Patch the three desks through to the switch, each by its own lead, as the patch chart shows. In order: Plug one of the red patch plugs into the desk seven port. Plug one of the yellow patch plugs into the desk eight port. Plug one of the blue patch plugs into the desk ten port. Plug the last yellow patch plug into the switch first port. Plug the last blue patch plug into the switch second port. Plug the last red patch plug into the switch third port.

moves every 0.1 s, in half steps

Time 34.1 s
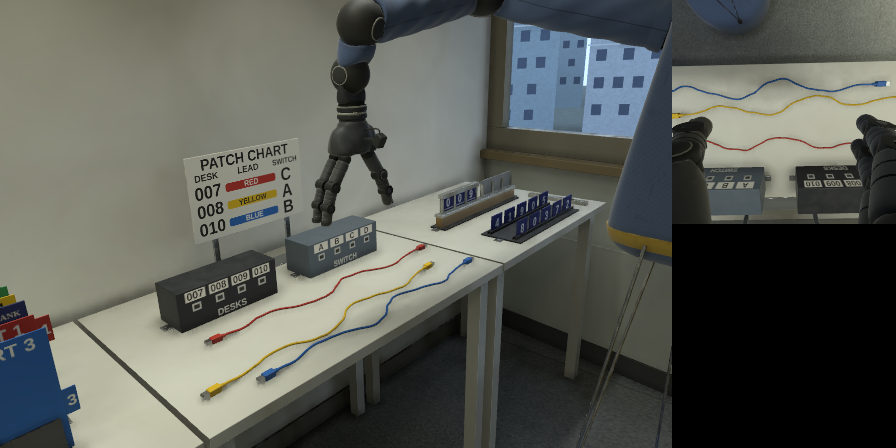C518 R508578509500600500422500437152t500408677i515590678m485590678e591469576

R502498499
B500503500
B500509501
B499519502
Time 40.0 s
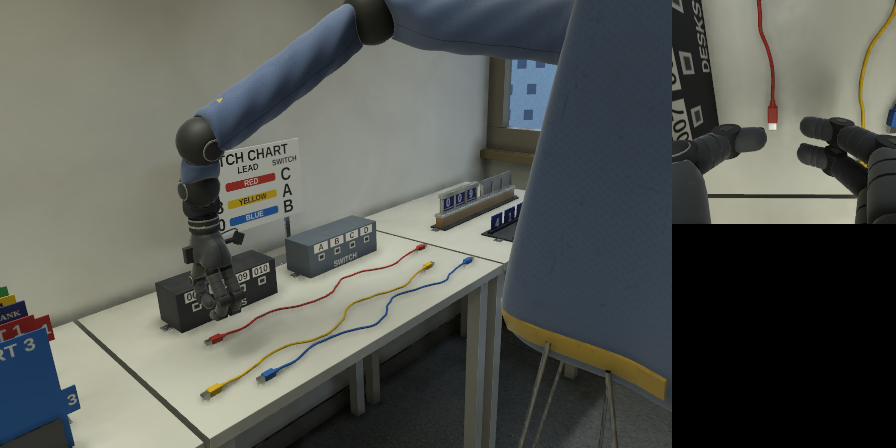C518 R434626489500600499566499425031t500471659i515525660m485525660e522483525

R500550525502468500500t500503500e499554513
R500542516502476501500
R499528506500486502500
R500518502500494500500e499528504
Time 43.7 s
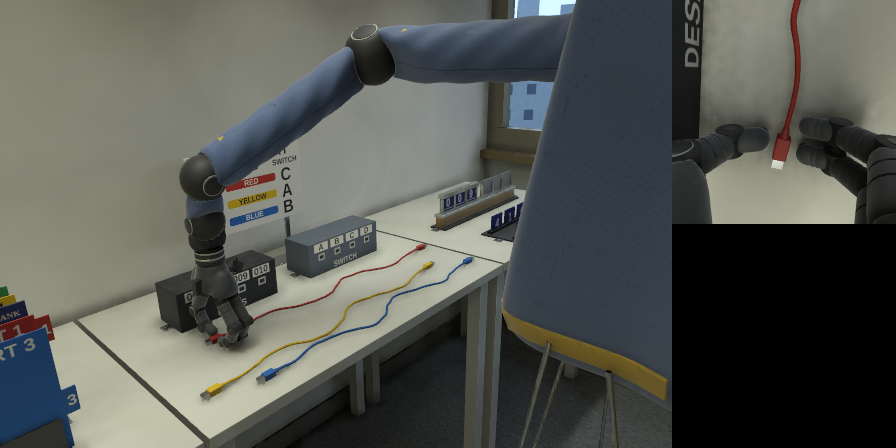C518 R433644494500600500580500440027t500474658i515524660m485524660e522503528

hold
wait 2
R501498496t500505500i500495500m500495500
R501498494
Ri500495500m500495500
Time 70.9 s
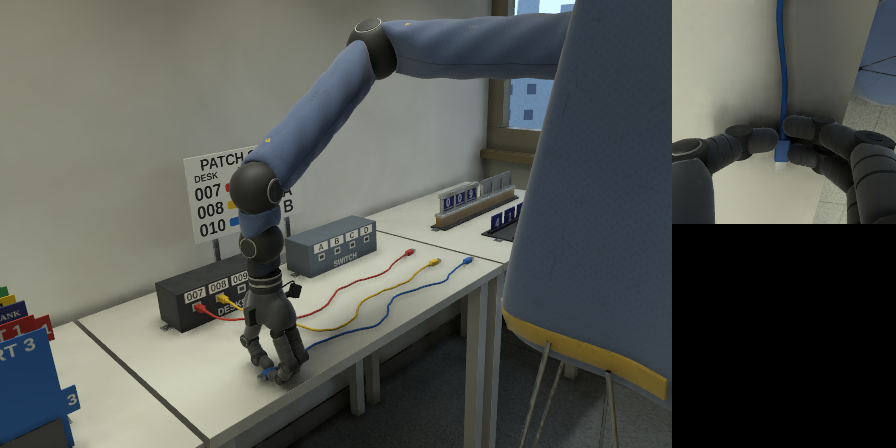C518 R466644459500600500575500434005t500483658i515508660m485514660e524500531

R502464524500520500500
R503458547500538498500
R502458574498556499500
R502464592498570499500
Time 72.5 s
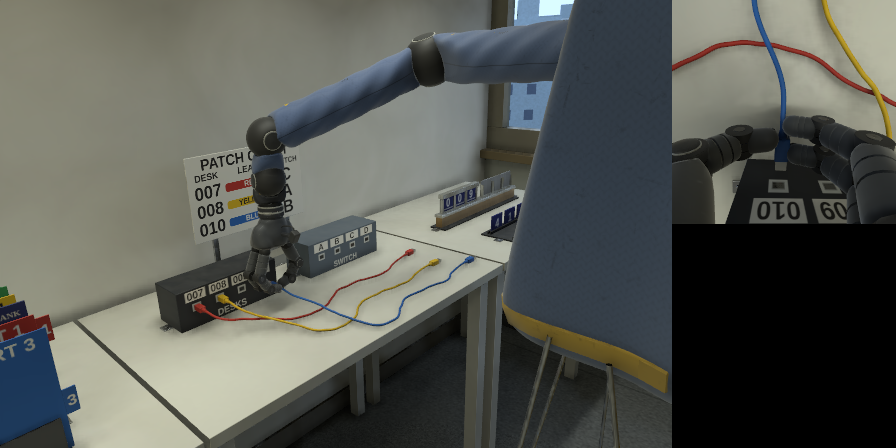C518 R460633530499600494429495430005t500483658i515508660m485514660e557507564

R490500511
R495498503
hold
R499496496
hold
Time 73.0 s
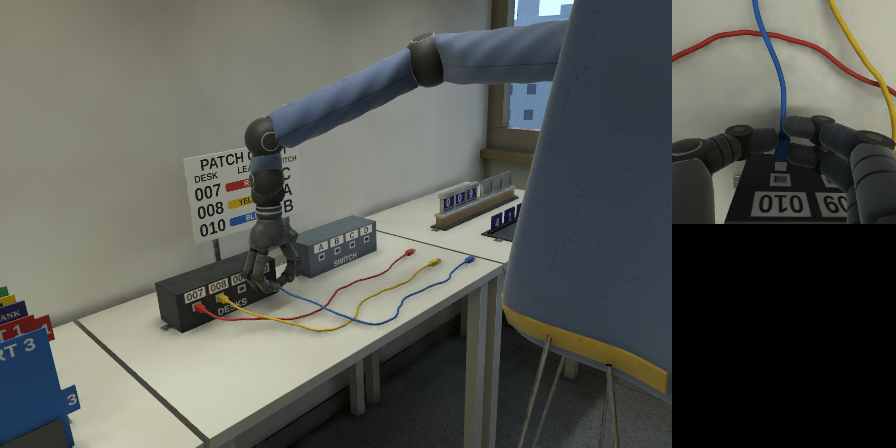C518 R459634532499600495429495430005t500483658i515508660m485514660e557507564

hold
hold
R498498499
R496498501498500500500
R495496503
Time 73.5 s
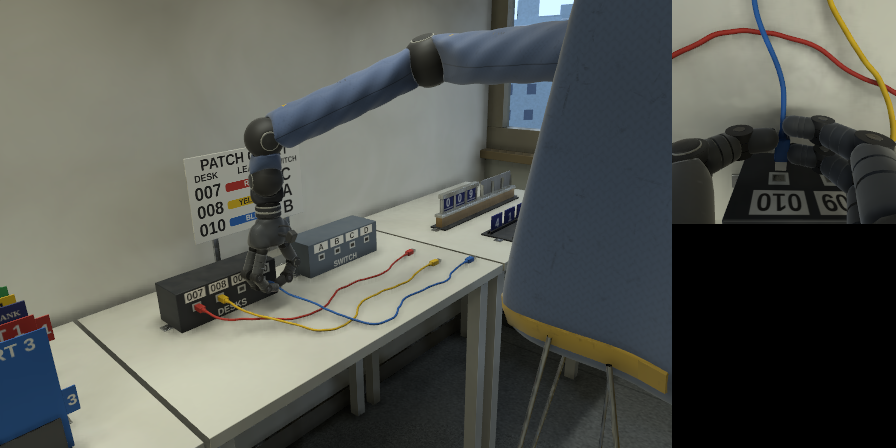C518 R458634532498600494429495430005t500483658i515508660m485514660e557507564

R495496503
R495496503500500498500
R495498503
R493498504
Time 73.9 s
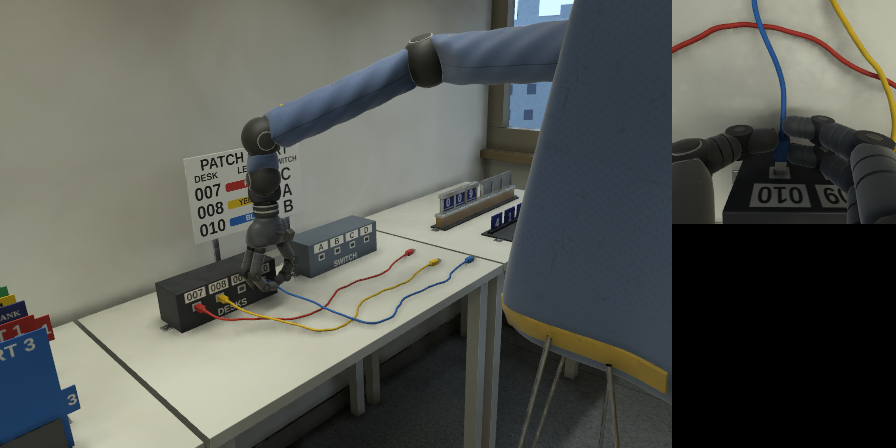C518 R457634534499600493429495430005t500483658i515508660m485514660e556507563

R493498504
R493498506
R493498506
R493496506
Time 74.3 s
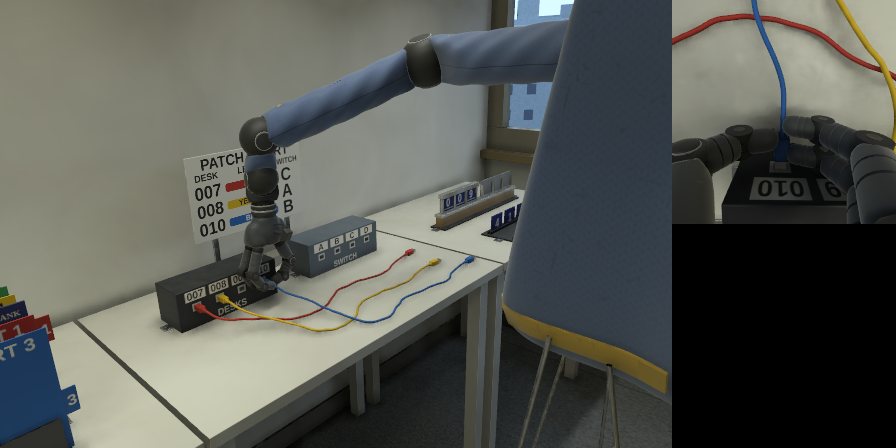C518 R456634535499600493429495430005t500483658i515508660m485513660e555507563

R491496506
R489498507
R489498507
R490496509
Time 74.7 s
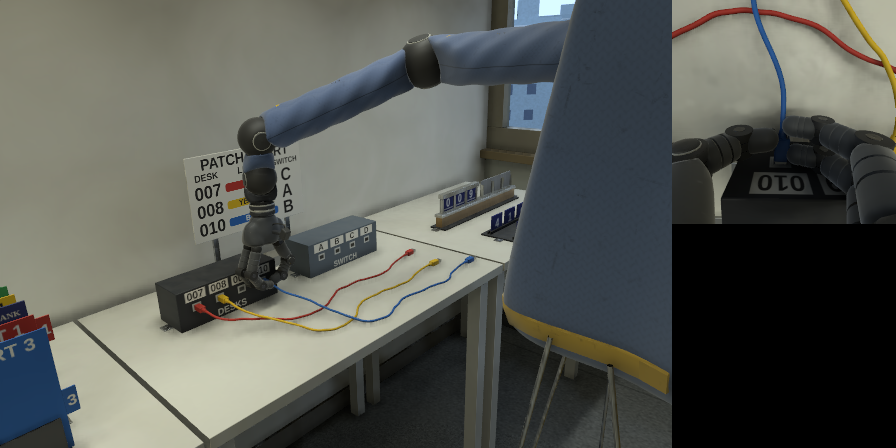C518 R455634536499600493429495430005t500483658i515508660m485513660e554508562

R488496511
R490496509
R489496507
R489496507
hold
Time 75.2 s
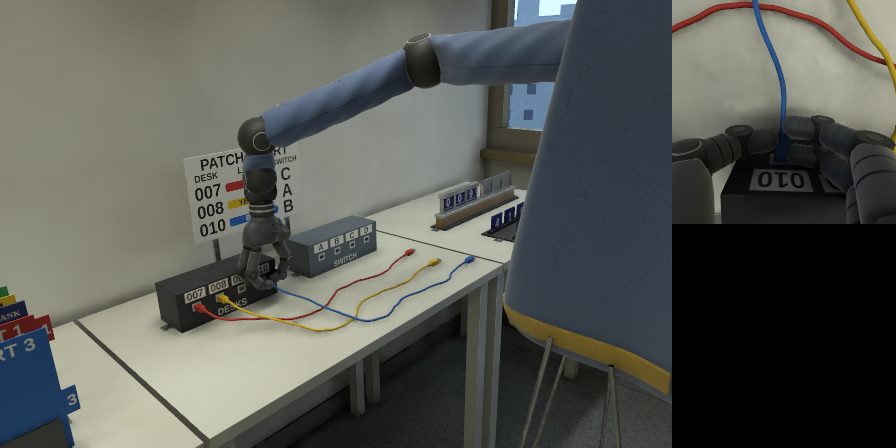C518 R454634537499600494430495429005t500483658i515508660m485513660e554507562

hold
R493496504
R496496501
R500496498
R503496495
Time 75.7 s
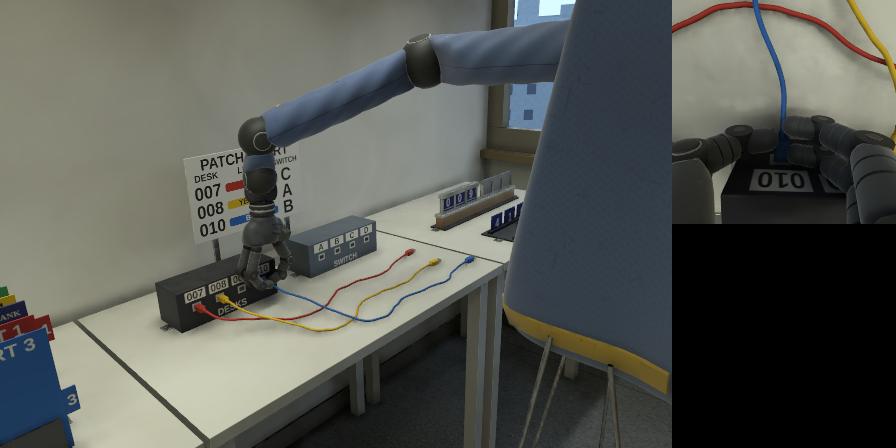C518 R454634537498600494430495429005t500483658i515508660m485513660e554507562

hold
hold
hold
Rt500516490i500490493m500488493
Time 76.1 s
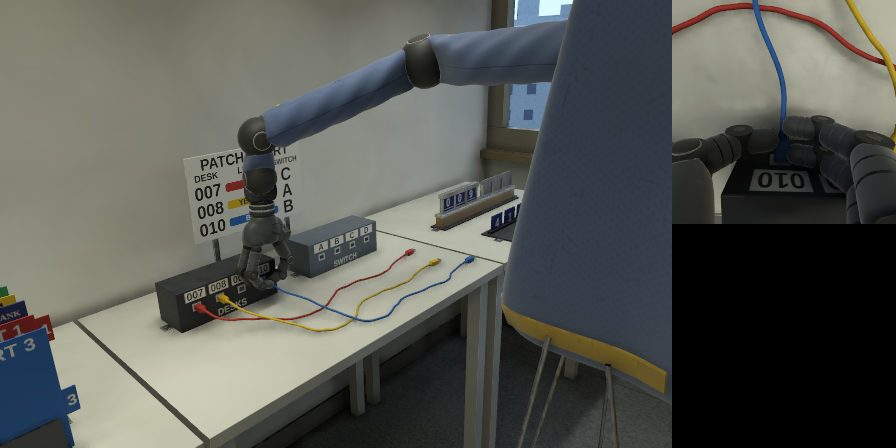C518 R454634537499600494430495429005t500483658i515508660m485513660e554507562

Rt500502498i500505498m500501498
Rt500492501i500515500m500510500
Rt500490502i500517501m500511501
Rt500490502m500511501
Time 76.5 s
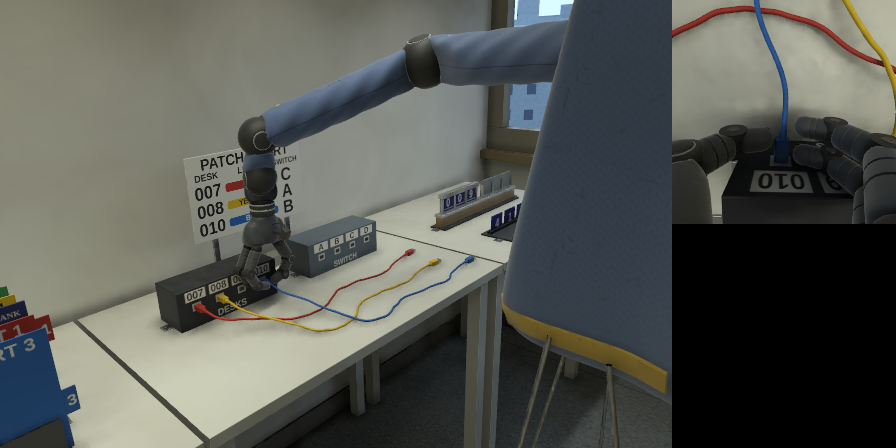C518 R455634536499600494430495429020t500477659i515519659m485520659e555507562

R498498499t500496500i500506501m500506501
Rt500500499i500501500m500501500
R501496498
R507490494m500498500
